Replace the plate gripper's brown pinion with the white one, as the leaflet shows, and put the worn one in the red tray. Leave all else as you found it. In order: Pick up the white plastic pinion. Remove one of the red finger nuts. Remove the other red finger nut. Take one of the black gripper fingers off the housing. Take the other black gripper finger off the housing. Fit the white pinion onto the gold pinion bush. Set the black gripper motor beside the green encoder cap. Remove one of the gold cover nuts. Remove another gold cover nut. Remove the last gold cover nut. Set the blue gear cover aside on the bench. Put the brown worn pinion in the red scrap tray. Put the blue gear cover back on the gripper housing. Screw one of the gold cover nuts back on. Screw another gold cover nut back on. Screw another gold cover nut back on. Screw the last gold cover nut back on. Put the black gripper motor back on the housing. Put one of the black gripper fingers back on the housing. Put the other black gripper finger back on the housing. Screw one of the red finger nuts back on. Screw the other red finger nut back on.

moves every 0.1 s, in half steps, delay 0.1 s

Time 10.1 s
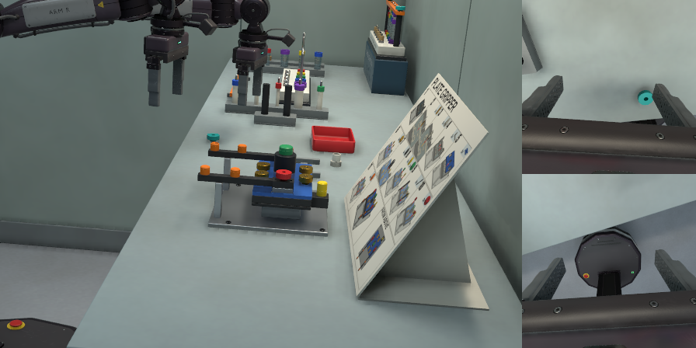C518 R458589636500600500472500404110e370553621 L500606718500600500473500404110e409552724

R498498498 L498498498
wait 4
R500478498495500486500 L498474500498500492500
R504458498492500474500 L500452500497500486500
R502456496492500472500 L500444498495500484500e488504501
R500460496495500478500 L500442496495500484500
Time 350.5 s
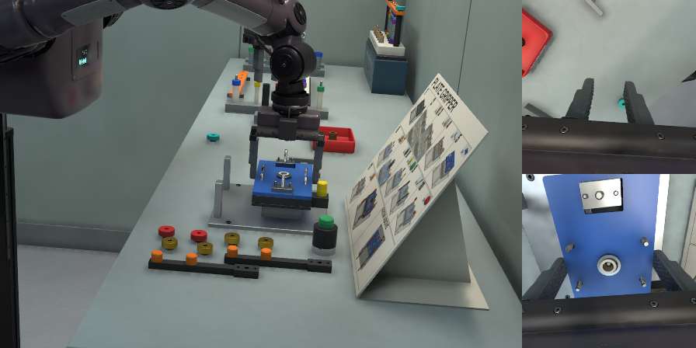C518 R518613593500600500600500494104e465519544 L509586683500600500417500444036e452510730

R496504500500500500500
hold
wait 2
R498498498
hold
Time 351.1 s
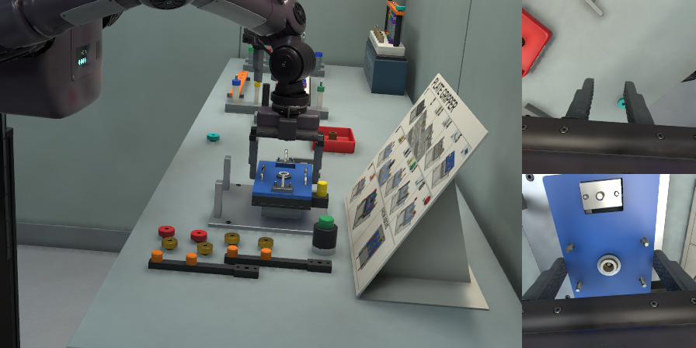C518 R518613593500600500600500494104e466519545 L509586683500600500417500444036e452510730

hold
hold
hold
hold
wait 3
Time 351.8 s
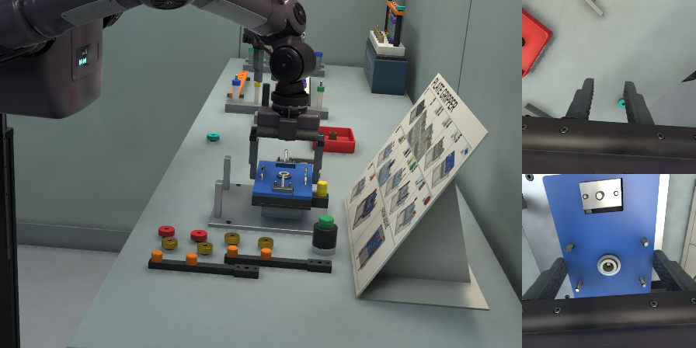C518 R518613593500600500600500494104e465519545 L509586683500600500417500444036e452510730

R498498498500500500514
hold
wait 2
R496490500
R494476500
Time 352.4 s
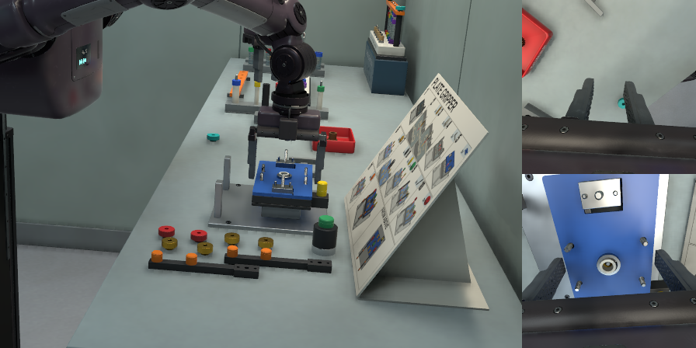C518 R518613593500600500600500494110e466519545 L509586683500600500417500444036e452510730

R496460498
R496450498
R496456500
R496480498
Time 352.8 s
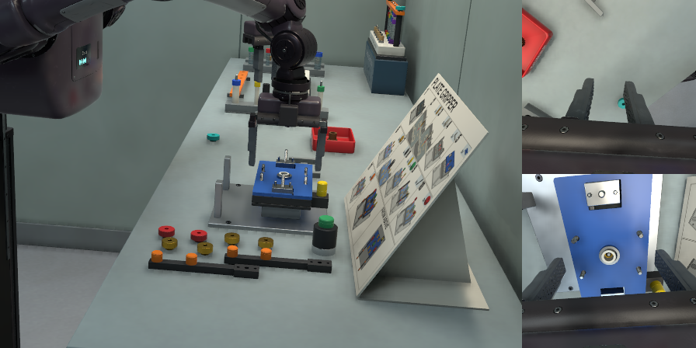C518 R518606593500600500600500494110e464516544 L509586683500600500417500444036e452510730

R498496498
R498500498
hold
R491490489500484500460
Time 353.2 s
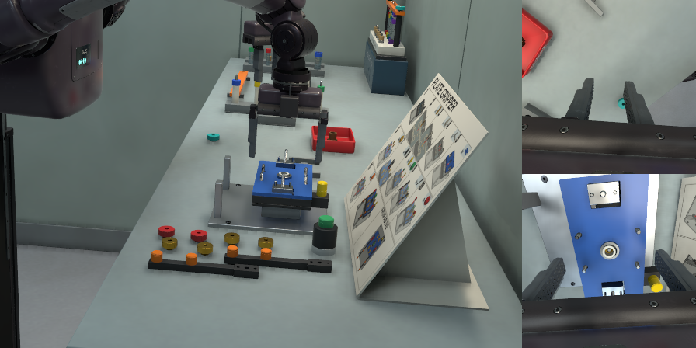C518 R518603593500600500600500494110e463514545 L509586683500600500417500444036e452510730

R482476473500456500460
R468472449500436500460
R451482426500430500500e454468442
R444494412500430500460e445472432
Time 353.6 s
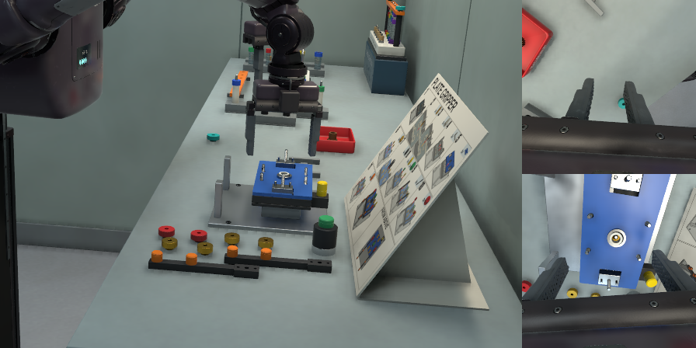C518 R514599587500600500597500523096e459510539 L509586683500600500417500444036e452510730

R443500407502430500460e441482429
R441504407500430500469e441488433
R441508407500430500500e441498435
R443516409500430502500e443518432
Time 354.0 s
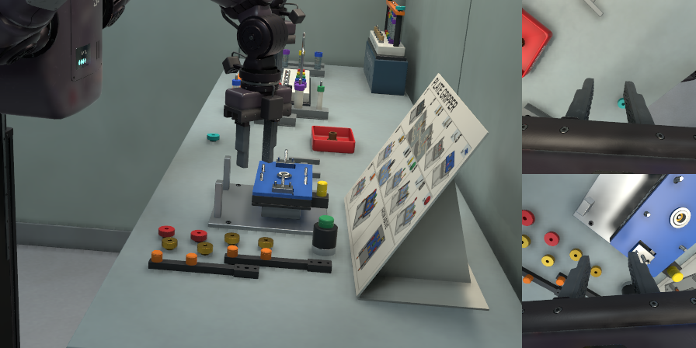C518 R502599567500600500571500570038e445505523 L509586682500600500417500444036e452510730

R444528412500430500500e445532434
R448542418500430500500e451544438
R453558426498430500500e462558445
R464572445498430500500e479560458
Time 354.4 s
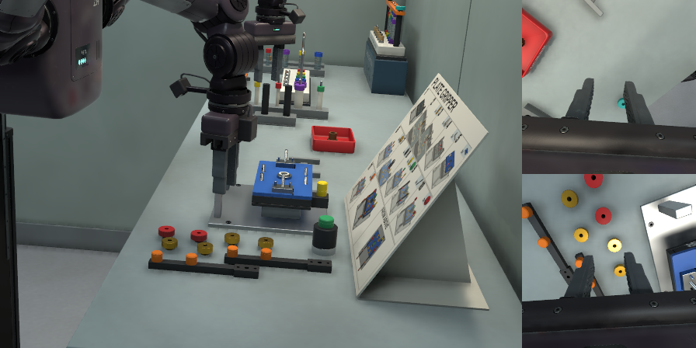C518 R491605548500600501525499597036e432512507 L509586682500600500417500444036e452510730

R478576468500430500500e496554474
R489558487500446500500e507538488
R496526498498474500500
hold
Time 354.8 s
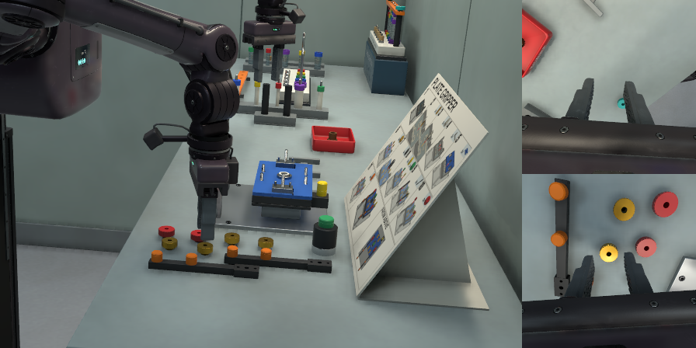C518 R486621539500600501477499597036e429523500 L509586682500600500417500444036e452510730

hold
hold
hold
hold
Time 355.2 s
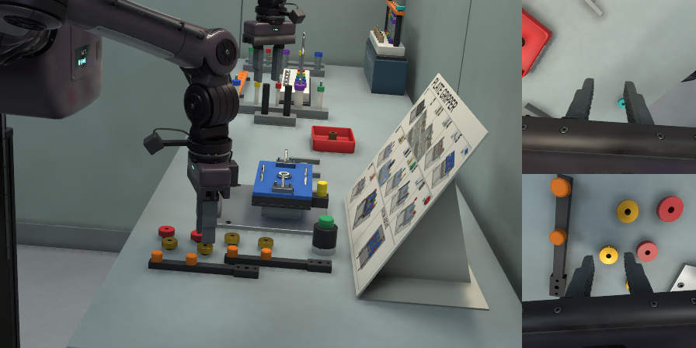C518 R486621540500600500474500597036e430523500 L509586682500600500417500444036e452510730

hold
hold
R498516502e510518499
R498532500e510528495
R500532498e510524497
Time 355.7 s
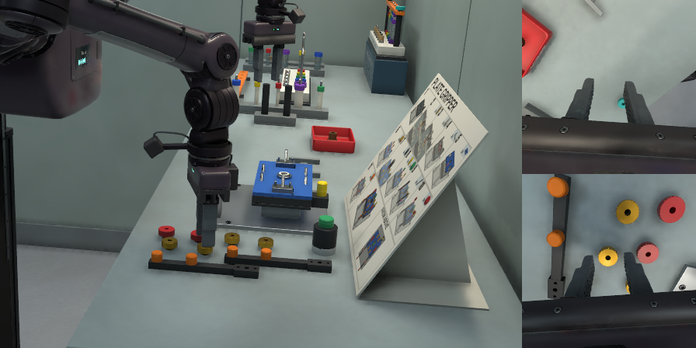C518 R486624540500600500474500597036e430525500 L509586682500600500417500444036e452510730

R500522500e510512501
R498510502
hold
hold
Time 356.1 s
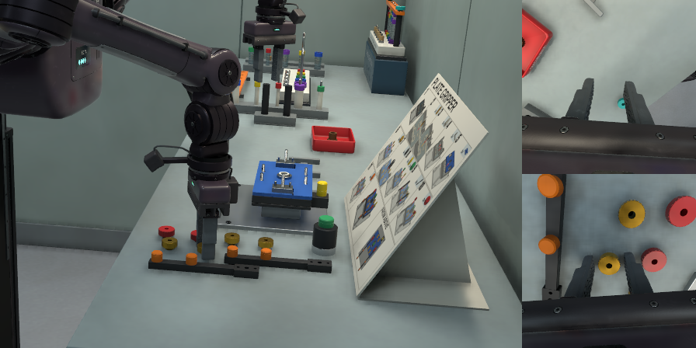C518 R486628540500600500474500597036e431528500 L509586682500600500417500444036e452510730

hold
R498500500500500500464
hold
hold
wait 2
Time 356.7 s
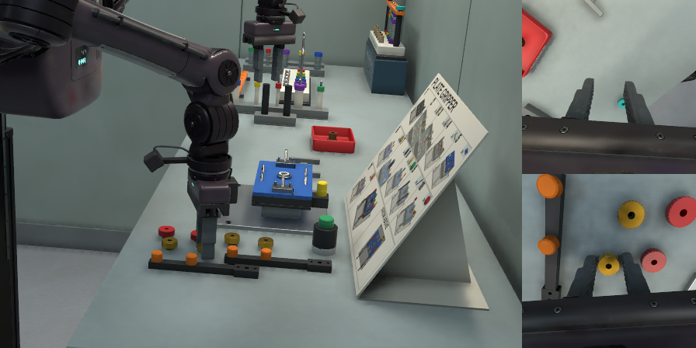C518 R486628540500600500474500597025e432528500 L509586682500600500417500444036e452510730

hold
R498494500500498500500
R500472500500484500500
R502448504502468500500
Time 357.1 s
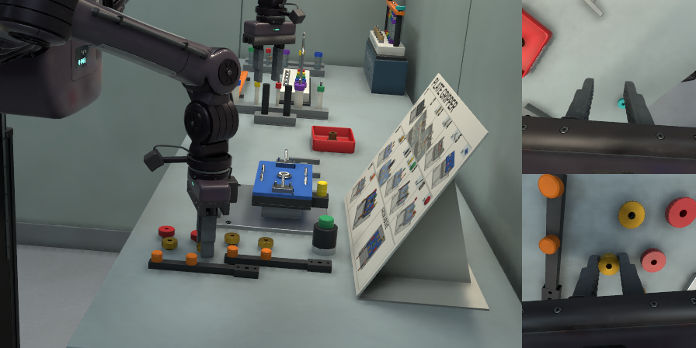C518 R486627539500600500472500596024e431528500 L509586682500600500417500444036e452510730

R507430513500454500500
R518422523500444500500
R533426539500440500500
R544438549500440500500e547454548
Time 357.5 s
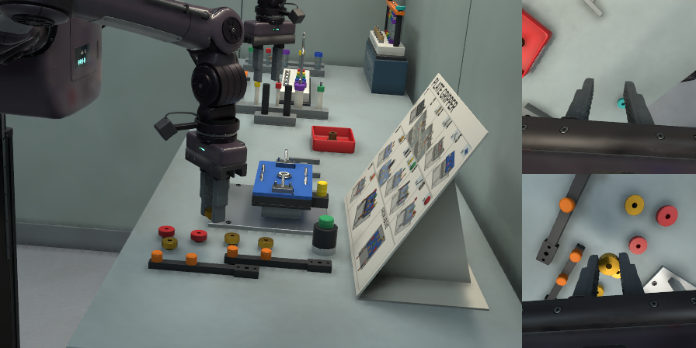C518 R489612543500600500439500579024e431522501 L509586682500600500417500444036e452510730

R554452560500438500500e556456558
R559464567500438500500e561466565
R561476569500440500500e563474571
R561484571500440498500
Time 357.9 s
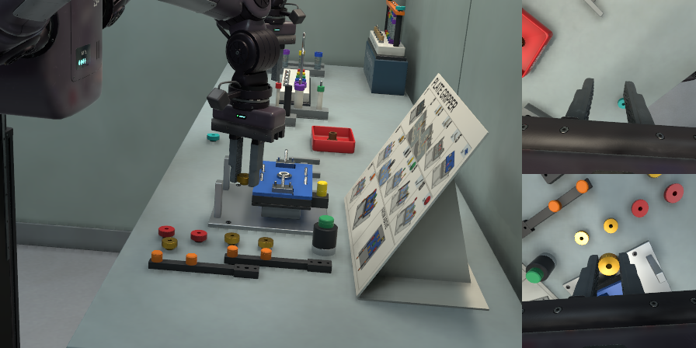C518 R502602557499600500409500542024e442513513 L509586682500600500417500444036e452510730

R561490571502440498500
R561492569502440500500
R563498569500440500500
R561502567500440498500
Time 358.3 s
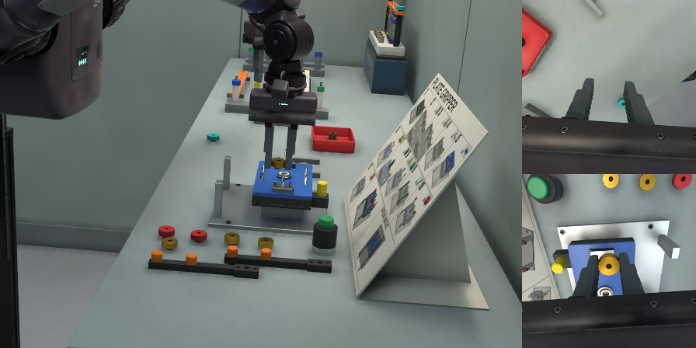C518 R516601573499600500400499497024e454510530 L509586682500600500417500444036e452510730

R552510558500440498500
R539518547500442498500
R524524528502454498500
R509526509502468498500
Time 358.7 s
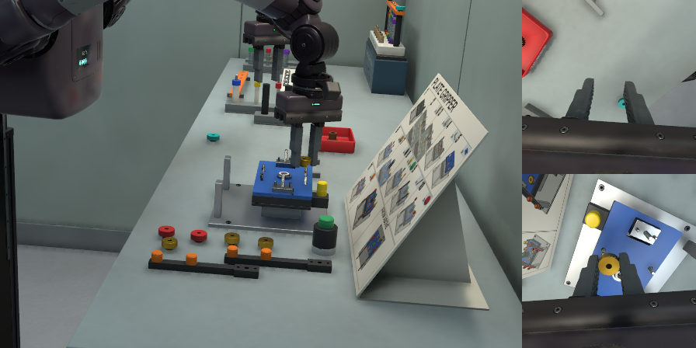C518 R527604586500600500411500454024e462511548 L509586683500600500417500444036e452510730

R500516500500484498500
hold
R496498500500500500500
hold
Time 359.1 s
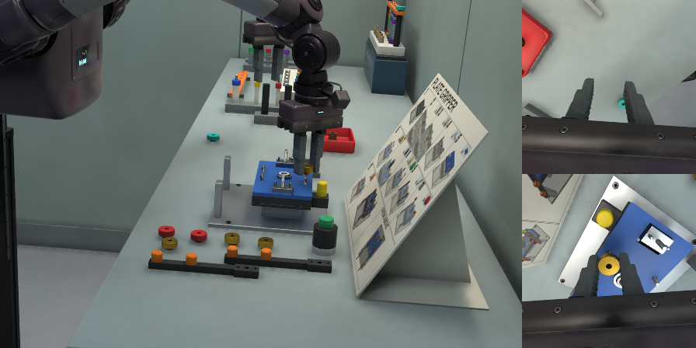C518 R527607586500600500416500445024e464512550 L509586682500600500417500444036e452510730

R498500498
R498504498
R496508498
R496508498
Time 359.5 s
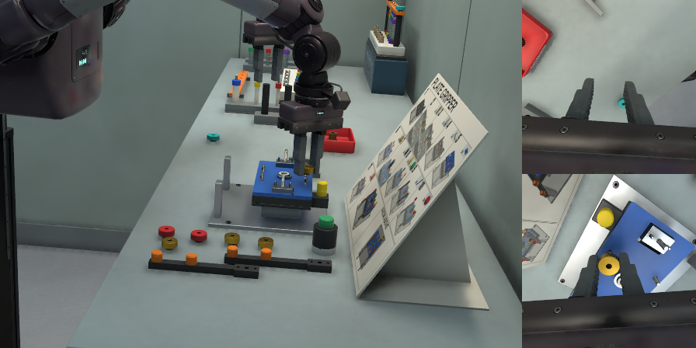C518 R528608586500600500416500445024e464513550 L509586683500600500417500444036e452510730

R496508498
R498510498
R496512500
R498510500
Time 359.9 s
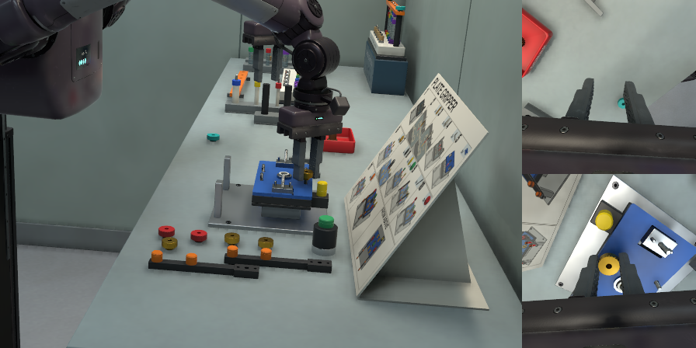C518 R527610586500600500416500445024e464514550 L509586682500600500417500444036e452510730

R498508500
R496498500
hold
hold
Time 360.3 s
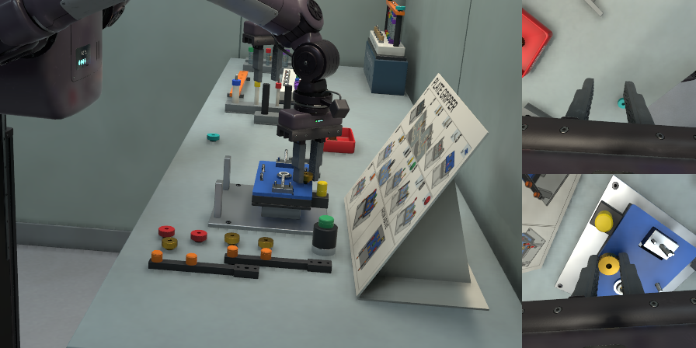C518 R527611586500600500416500445024e465514550 L509586683500600500417500444036e452510730

hold
hold
hold
R498498502500546500500
R498498502500592500500
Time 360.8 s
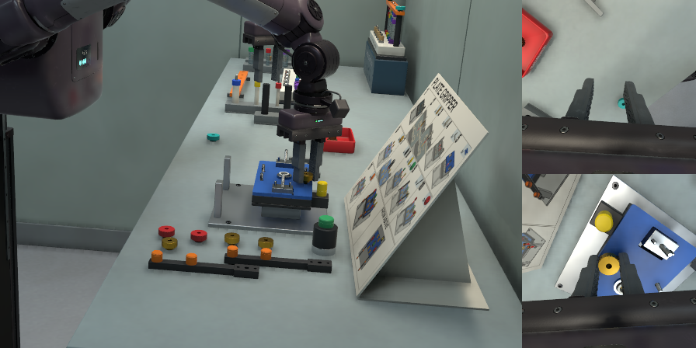C518 R527611586500600500414500449024e464514550 L509586682500600500417500444036e452510730

R498498502502608500500
R498498500502610500500
R496498500500612500500
R496498500500610500500e506518498
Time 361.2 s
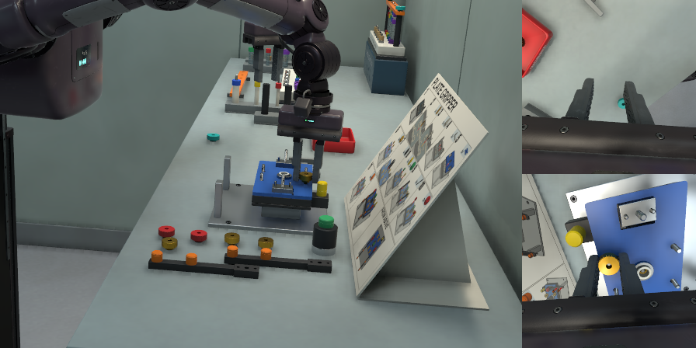C518 R528611586500600500404500528023e466520547 L509586682500600500417500444036e452510730

R496498502502610500500
R496498502500610500500e504508504
R496498502500610500500e501496510
R496498502500610500500e502500506
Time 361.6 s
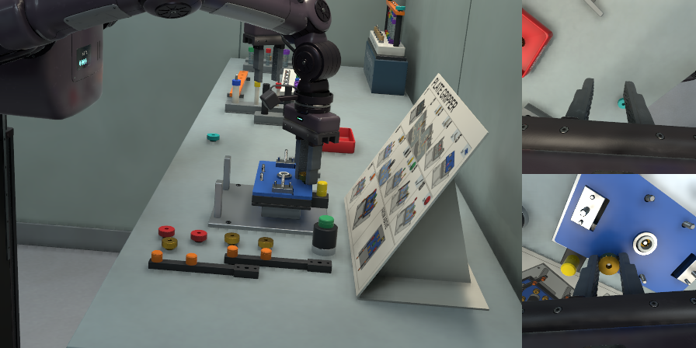C518 R528611586500600500457500590023e467522546 L509586682500600500417500444036e452510730

R496498502500610500500e502504504
R496498502500610500500e502506504
R496498502500610500500e502504504
R496498502500610500500e502500506
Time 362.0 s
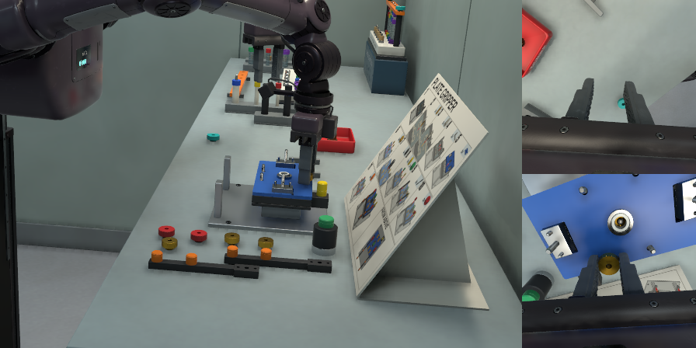C518 R528611586500600500538500593023e467522546 L509586682500600500417500444036e452510730

R496498502500610500500e504504506
R496498502500610500500e504504506
R496498502500610500500e501498508
R496498502500610500500e503502508
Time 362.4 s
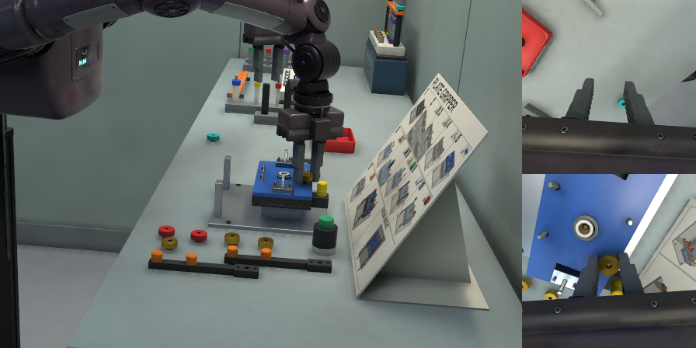C518 R528611586500600500594500534023e467522546 L509586682500600500417500444036e452510730

R496498502500610500500e504506506
R496498502502610500500e504504506
R498498502502610500500e504504506
R498498502500610500500e503504508
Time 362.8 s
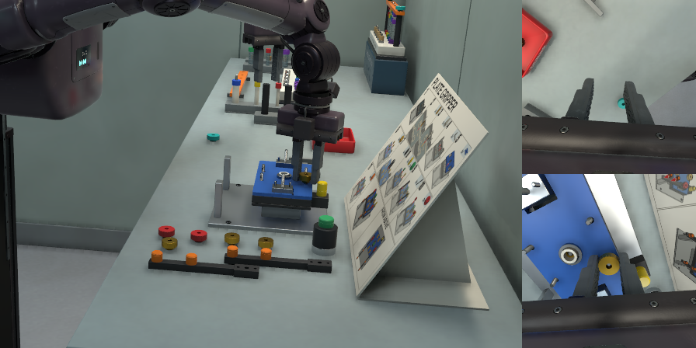C518 R527611586500600500588500453023e467522546 L509586682500600500417500444036e452510730

R498498502500610500500e503502508
R498498502502610500500e504506504
R498498502500610500500e502504504
R498498502500602500500
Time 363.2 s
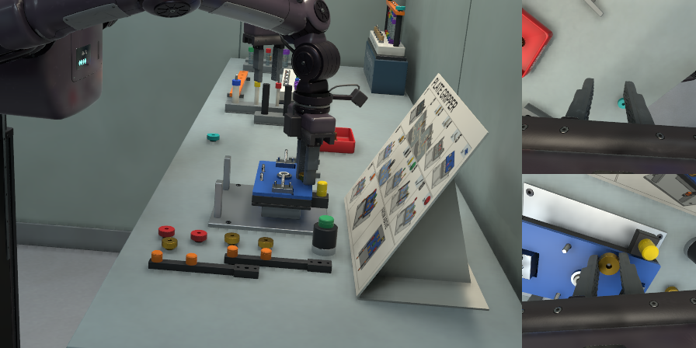C518 R527611586500600500524500403023e467522546 L509586682500600500417500444036e452510730

R498498502502562500500
R498498502502522498500
hold
hold
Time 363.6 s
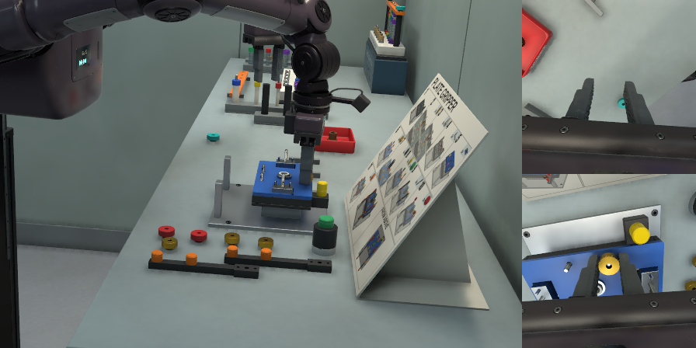C518 R527611586500600500486500401023e467524545 L509586682500600500417500444036e452510730

R498498502500500500514
R498498502500500500510
hold
hold
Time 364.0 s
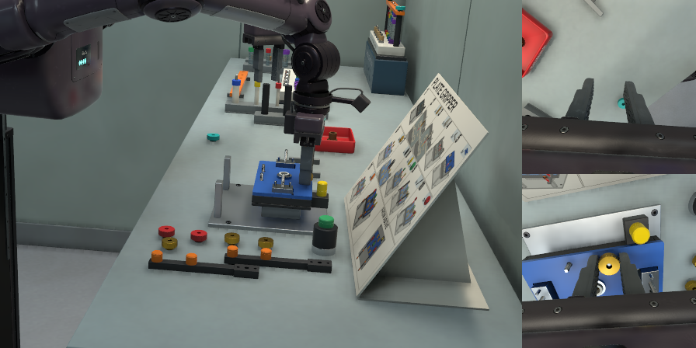C518 R527611586500600500486500401032e467524545 L509586682500600500417500444036e452510730

R496498498500492500500e501494510
R496498496500454500500e499486512
R498498498502414500500
R498498498502396500500
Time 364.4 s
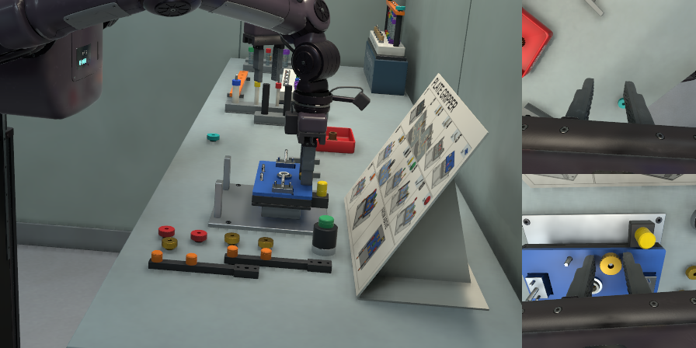C518 R527611586500600500511500401033e467522546 L509586683500600500417500444036e452510730

R496500498500392500500e495476520
R496498498500390498500
R498498498500390498500e497486514
R498498498500392500500e501500508
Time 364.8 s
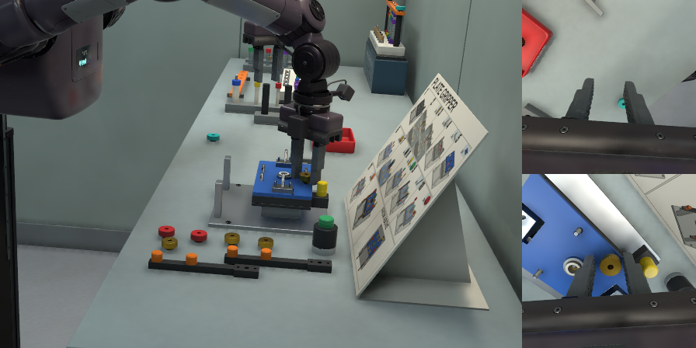C518 R527611586500600500581500441033e465517548 L509586683500600500417500444036e452510730

R498498498500392500500e503502508
R498498498500392500500e503502508
R496498498500390500500e504504504
R496498500500390500500e504508502
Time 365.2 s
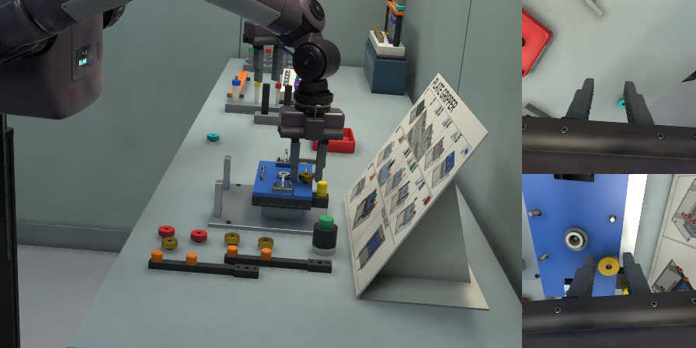C518 R528611586499600500598501520033e465516549 L509586682500600500417500444036e452510730

R496500500500392498500
R498500498500392500500e500500506
R498498498500392500500e504508504
R496498500502392500500e504508502
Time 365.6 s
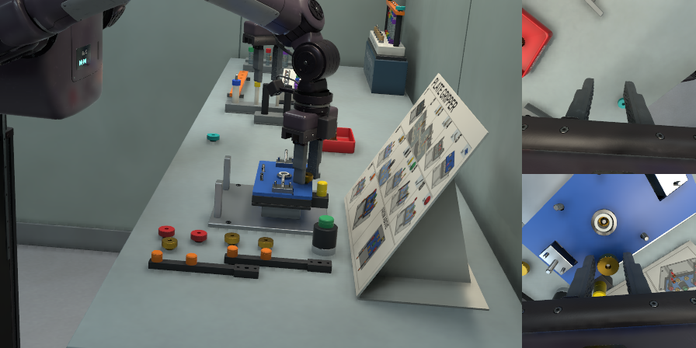C518 R527611586500600500551500586033e465515549 L509586683500600500417500444036e452510730

R498498498502390500500e502502504
R498498498500390500500e504502506
R496498498500392498500e504504504
R496500500500392498500e502504502
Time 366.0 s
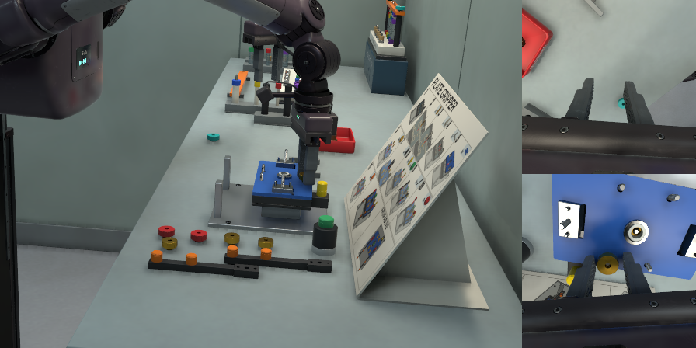C518 R527611586500600500470500596033e465516549 L509586682500600500417500444036e452510730

R498498498500390500500e504504506
R498498498500390500500e503502508
R496500498500392500500e504504504
R496498500500392500500e504506504
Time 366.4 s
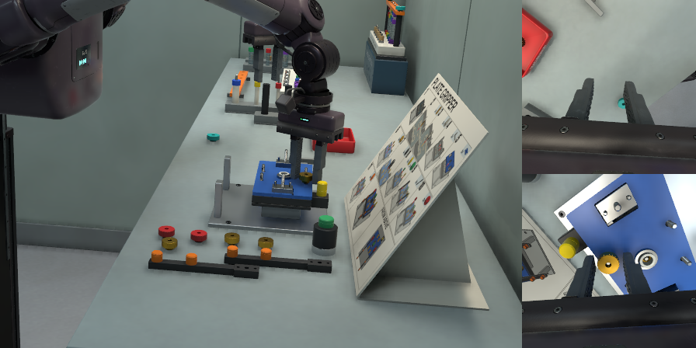C518 R528611586500600500409500542033e465515549 L509586683500600500417500444036e452510730

R498498498502392500500
R498498498500390500500
R496498500500398500500
R496498500500438500500
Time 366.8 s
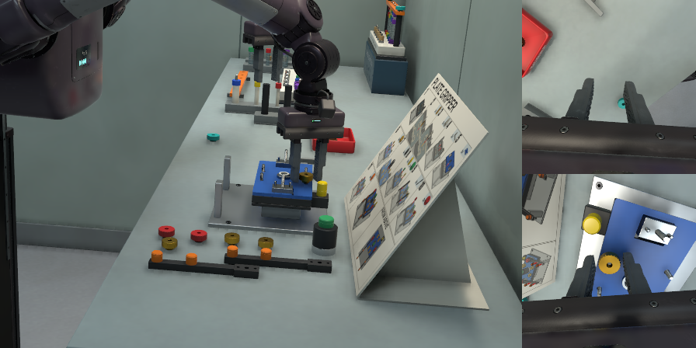C518 R528611586500600500408500461033e464513551 L509586682500600500417500444036e452510730

R498498498500480500500
hold
hold
hold
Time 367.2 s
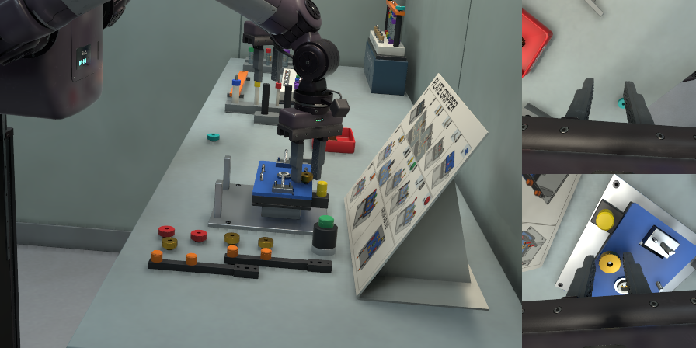C518 R528611586500600500416500445033e464511552 L509586682500600500417500444036e452510730

hold
R496498498
hold
R496498496
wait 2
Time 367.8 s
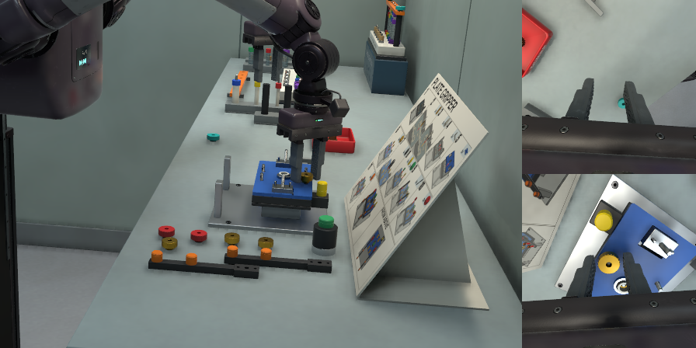C518 R527610586500600500416500446033e463511552 L509586683500600500417500444036e452510730

hold
R496500500500500500467
hold
hold
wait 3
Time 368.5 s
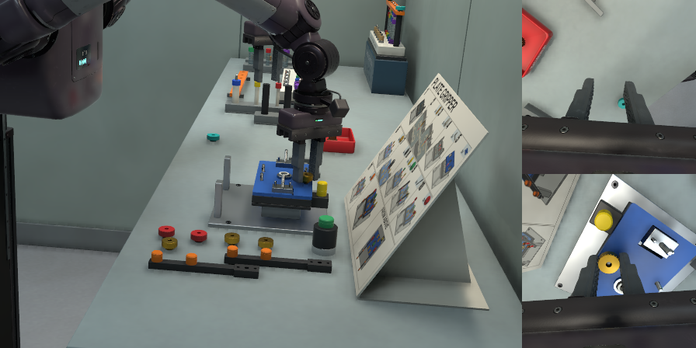C518 R527611586500600500416500446024e463511552 L509586683500600500417500444036e452510730

R496498498500524500500
R496500498500568498500
R496500498500600498500
R496500498502610500500
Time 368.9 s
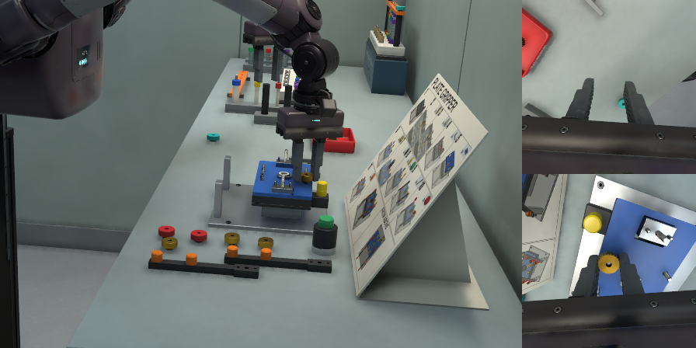C518 R527611586500600500403500477024e464513551 L509586683500600500417500444036e452510730

R496500498502610500500
R494500498500610500500
R494500498500610500500
R494500498500610500500
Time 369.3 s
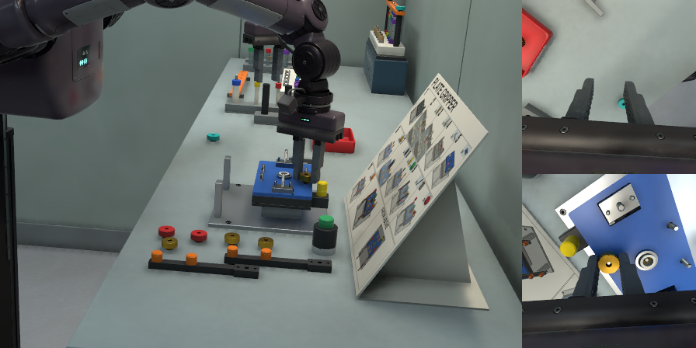C518 R528611586500600500418500557024e466519547 L509586683500600500417500444036e452510730

R494500498500610500500e506518498
R492500499500610500500e502504504
R492500499500610500500e502500506
R492500499500608500500e504504506
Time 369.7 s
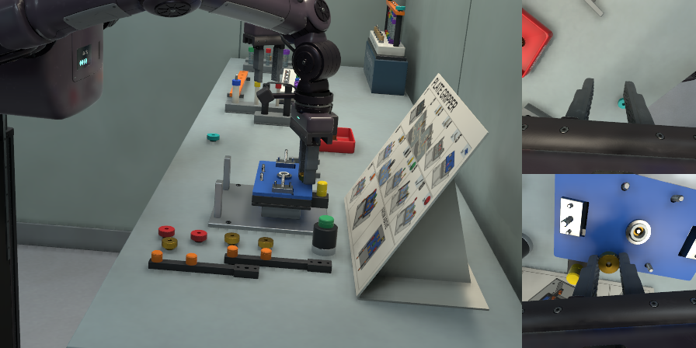C518 R528611586501600500487500599024e467522545 L509586682500600500417500444036e452510730

R492500499500608500500e504504506
R492500501502610500500e504504506
R492500501502610502500e504506506
R492500501502608502500e503502508
